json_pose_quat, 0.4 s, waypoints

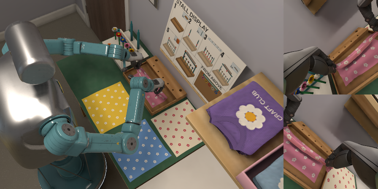R 587 -93 124, 6 0 -100, 100 1 6, 0, tips 14 43 125, 22 48 125, 6 51 125. L 582 98 123, 6 0 -100, -100 -1 -6, 0, tips 14 -40 125, 22 -50 126, 5 -50 125. Base. Camera 101 -702 1399, 28 43 -86, 85 -52 2
{"right": {"position": [0.587, -0.093, 0.124], "rotation": [0.023, 0.704, 0.709, 0.022], "gripper": 0.000, "thumb": [0.014, 0.043, 0.125], "index": [0.022, 0.048, 0.125], "middle": [0.006, 0.051, 0.125]}, "left": {"position": [0.582, 0.098, 0.123], "rotation": [0.023, -0.709, 0.705, -0.021], "gripper": 0.000, "thumb": [0.014, -0.040, 0.125], "index": [0.022, -0.050, 0.126], "middle": [0.005, -0.050, 0.125]}, "base": [0.000, 0.000, 0.000]}

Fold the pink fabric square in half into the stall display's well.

{"right": {"position": [0.582, -0.093, 0.178], "rotation": [0.057, 0.703, 0.707, 0.057], "thumb": [0.020, 0.080, 0.105], "index": [0.018, 0.025, 0.113], "middle": [0.005, 0.038, 0.118]}, "left": {"position": [0.582, 0.098, 0.177], "rotation": [0.058, -0.706, 0.703, -0.055], "thumb": [0.020, -0.077, 0.105], "index": [0.018, -0.024, 0.112], "middle": [0.005, -0.037, 0.118]}}
